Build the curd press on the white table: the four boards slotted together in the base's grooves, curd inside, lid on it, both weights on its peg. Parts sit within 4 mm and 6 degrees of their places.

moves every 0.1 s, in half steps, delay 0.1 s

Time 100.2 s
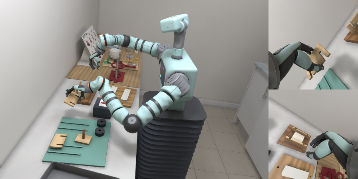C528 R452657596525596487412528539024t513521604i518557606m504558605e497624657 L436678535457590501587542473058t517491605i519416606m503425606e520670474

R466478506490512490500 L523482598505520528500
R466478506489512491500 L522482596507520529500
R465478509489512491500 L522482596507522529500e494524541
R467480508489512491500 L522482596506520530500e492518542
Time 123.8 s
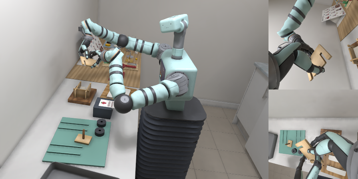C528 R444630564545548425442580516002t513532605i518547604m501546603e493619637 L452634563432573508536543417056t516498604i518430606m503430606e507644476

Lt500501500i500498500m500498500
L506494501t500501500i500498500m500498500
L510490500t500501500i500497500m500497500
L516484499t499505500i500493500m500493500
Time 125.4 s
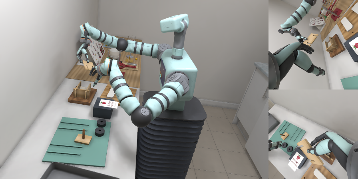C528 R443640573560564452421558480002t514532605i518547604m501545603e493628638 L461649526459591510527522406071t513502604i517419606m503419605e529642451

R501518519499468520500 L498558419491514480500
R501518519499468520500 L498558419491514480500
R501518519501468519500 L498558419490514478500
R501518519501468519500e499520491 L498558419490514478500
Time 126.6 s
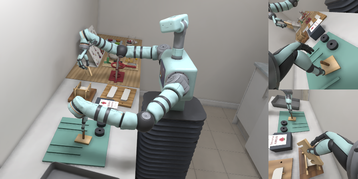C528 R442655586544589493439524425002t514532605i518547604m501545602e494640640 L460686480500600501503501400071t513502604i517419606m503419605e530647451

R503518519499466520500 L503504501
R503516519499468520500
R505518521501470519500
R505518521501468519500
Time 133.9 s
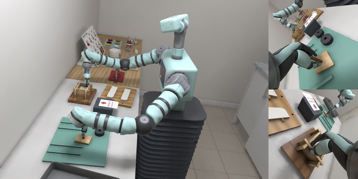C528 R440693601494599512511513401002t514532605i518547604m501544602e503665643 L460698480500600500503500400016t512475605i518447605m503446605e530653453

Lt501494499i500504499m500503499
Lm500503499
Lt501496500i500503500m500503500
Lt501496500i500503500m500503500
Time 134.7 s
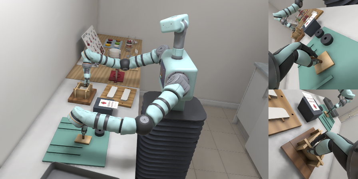C528 R440693601494599512511513401002t514532605i518547604m501544602e503665643 L460698480500600500503500400004t513468605i518452605m503450604e530653453

Lt499492498i500503499
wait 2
Rt499504498i499494497m501498499 L502490503
R501496502t500501500i500499500m500499500 L501480504497496499500
R502494503t500499500i500501500m500501500 L500464510498490501500
R504492502i500502500m499502500 L500446517500486500500
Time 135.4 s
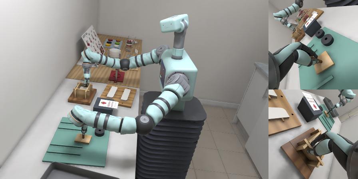C528 R440693601495599512511513401004t514529606i518547604m501545603e503665643 L460695480500600499505499400004t513467605i518452605m503450605e531651452

R504488502t500499500i500503500m499503500 L498430526500478500500
R502480503500502500500t500498500i500503500m499503500 L495422535500470500500
R497464507500506500500t499490499i500510501m500510501e493486497 L492430549502466499500
R493446512498514501500t499491499m500509502e490480500 L491448564502464499500
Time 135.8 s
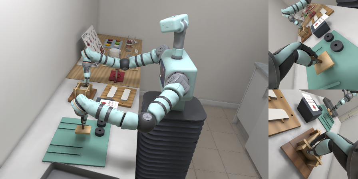C528 R440690601495599513510513401009t514528606i518551604m500548603e502663643 L458680486500600499524499403004t513467605i518452605m503450605e532645449

R485434520498522501500t499494499i500506501m502508502 L485466578501462502500
R474426530500528500500i500501500 L483482589501462502500
R465428538500532500500m502502501 L481490597500464500500
R458432545500536500500t499500500m502501501 L480494598500464500500
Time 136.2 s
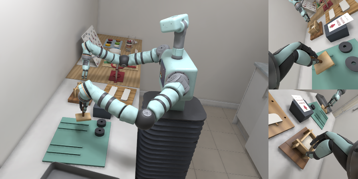C528 R435676606497599513492513401024t513521605i518558605m502557605e499655646 L455675504500600499551499414004t513467605i518452605m503450605e528643452

R454434550500538500500 L480496598501462502500
R453438549501536502500m501500500 L483496599501462502500e453508544
R458444545501532502500 L483494599501462502500
R467454537501526502500 L481494597500462500500
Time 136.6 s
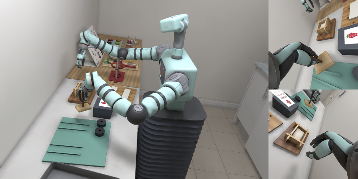C528 R425663616501599513466513407024t513521605i518558605m503558605e495642646 L450674525501600499573499432004t513467605i518452605m503450605e518643461

R477466527501520502500 L481494597500464500500
R488478518501512502500 L480494598501464502500
R497488509501506502500 L481496600501462502500
L481496597500462500500
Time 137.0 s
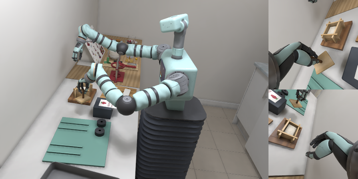C528 R420657622502599514454513412024t513521605i518558605m504557605e494636646 L446674547501600500589499455004t513467605i518452605m503450605e506641477

L481496597500462500500
L481496597500462500500
L483494596498462501500
L482496594498464501500
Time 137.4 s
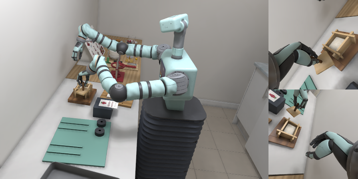C528 R420657622502599514453513413024t513521605i518558605m504557605e494636646 L441673568501600500598499482004t513467605i518452605m503450605e498637501

L483500589500466500500
L486502579501468502500
L491508557499476503500
L494510538500484500500
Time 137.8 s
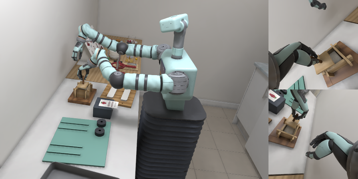C528 R420657622502599514453513413024t513521605i518558605m504557605e494636646 L437674587501600500600499507004t513467605i518452605m503450605e497635524

L498510518500490500500
L502508503
L503504498
hold
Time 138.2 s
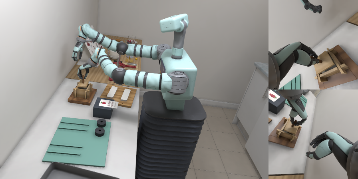C528 R420657622502599514453513413024t513521605i518558605m504557605e494636646 L436676591501600499599500513004t513467605i518452605m503450605e498635529

hold
hold
hold
R505496497
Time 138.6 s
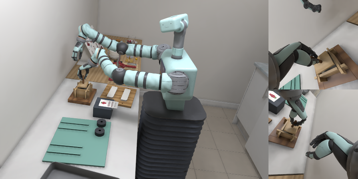C528 R420657622502599514453513413024t513521605i518558605m504557605e494636646 L436676591500600499599500513004t513467605i518452605m503450605e499635529

R505496494 L504496492
R505496494
hold
hold
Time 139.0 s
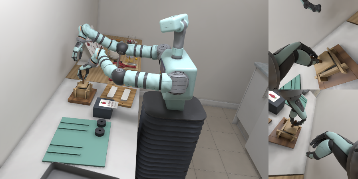C528 R420657621502599514453513413024t513521605i518558605m504557605e494636646 L436676591500600500599500512004t513467605i518452605m503450605e498635529

hold
hold
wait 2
L501494497507510493500
L499492496514518485500
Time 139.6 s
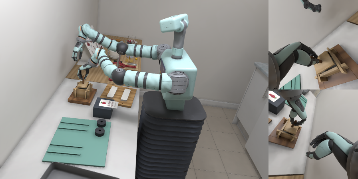C528 R420657622502599514453513413024t513521605i518558605m504557605e494636646 L436676591501600500599499511004t513467605i518452605m503450605e498635528

L497494492515512487500
L497500492510504490500
L498504494505500494500
L501506497
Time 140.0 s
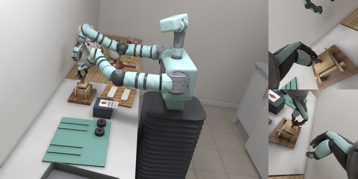C528 R420657621502599514453513413024t513521605i518558605m504557605e494636646 L435677590511599509599489503004t513467605i518452605m503450605e498636526

L499504496
L496502491498500501500
L500504493496500505500
L507508500494500509500
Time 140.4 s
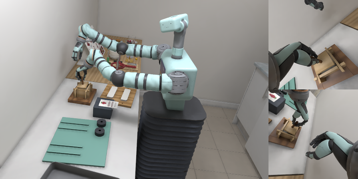C528 R420657622502599514453513413024t513521605i518558605m504557605e494636646 L434678589511599508599489504004t513467605i518452605m503450605e498637526

L511512502492500510500
L512514504492500513500
L513514505492500513500
L513514505492500510500
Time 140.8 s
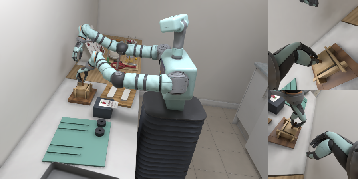C528 R420657622502599514453513413024t513521605i518558605m504557605e494636646 L436682590502600503600498504004t513467605i518452605m503450605e498639526

L509510503495500506500
L504506499
hold
hold
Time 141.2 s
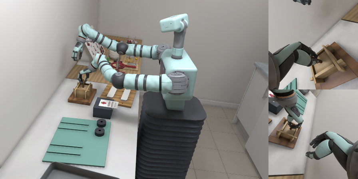C528 R420657622502599514453513413024t513521605i518558605m504557605e494636646 L437684591498600499600502504004t513467605i518452605m503450605e499640527

Lt500496498i500502499m500503499
L503494498t500499500i500501500m500501500
L503492498t500501500i500499500m500499500
L503492498t500501500i500498500m500498500
L503486498t500501500i500498500m500498500
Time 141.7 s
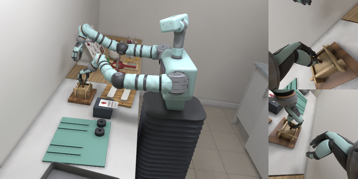C528 R420657622502599514453513413024t513521605i518558605m504557605e494636646 L437684591498600499600502504006t513469605i519451605m503449605e499640526

L505478497t500502500i500497500m500497500
L505460494500502500500t500507500i500494500m500495500
L508446490500504500500t500513500i500489500m500489500
L516446474500510500500t500517499i499485500m501485500
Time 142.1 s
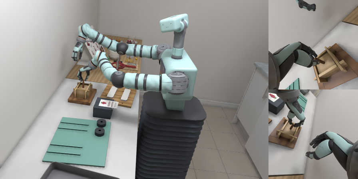C528 R420657622502599514453513413024t513521605i518558605m504557605e494636646 L437676590498600499600502503018t513474605i519445605m503443605e498637525

L526454456500516500500t500519499i499482500m501483500
L537476434500524500500t500519499i499481500m501481500
L548498417500532500500t500516500i500485500m500485500e505514383
L554512408499536498500m500492500
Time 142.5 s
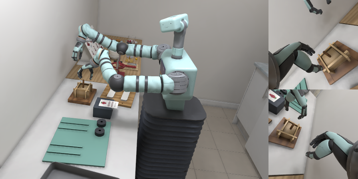C528 R420657622502599514453513413024t513521605i518558605m504557605e494636646 L444671577497600500599503485060t513496604i518424605m503422605e497637504

L555518407501538497500m500498500
L557518406501538497500
L556518404498538497500
L555520407498538497500
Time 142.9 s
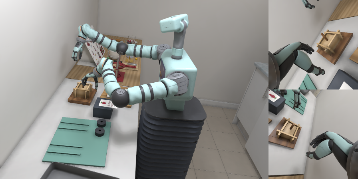C528 R420657621502599514453513413024t513521605i518558605m504557605e494636646 L456675557498600500591502458068t513501605i518420605m503420605e506642478

L555520407499538498500
L555520407499538498500
L554520405501538497500
L554522408501538497500
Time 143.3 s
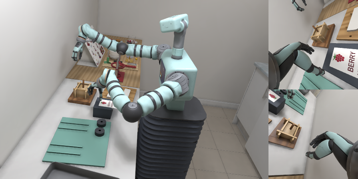C528 R420657621502599514453513413024t513521605i518558605m504557605e494636646 L467680536499600500575501434069t513501605i518420605m503420605e522644457

L553528414499536498500
L546540425499536498500
L536550439499534498500
L524552457499526498500
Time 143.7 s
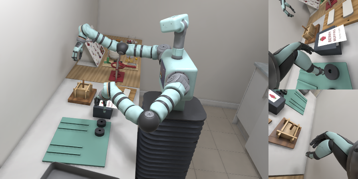C528 R420657621502599514453513413024t513521605i518558605m504557605e494636646 L476689520499600500554501416068t513501605i518420605m503420605e538644446

L515548475499518498500
L508534490499510498500
L503518498
L503506501500502500500
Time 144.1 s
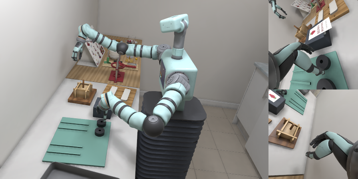C528 R420657621502599514453513413024t513521605i518558605m504557605e494636646 L478697516500600500547500412068t513501605i518420605m503420605e540648445

hold
hold
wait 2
L502496503
L501496504
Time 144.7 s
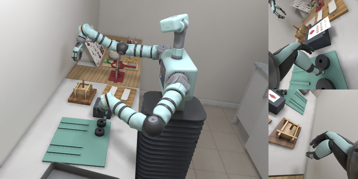C528 R420657621502599514453513413024t513521605i518558605m504557605e494636646 L478697516500600500546500411068t513501605i518420605m503420605e540648445

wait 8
R504498502
hold
R502496503
R504496502
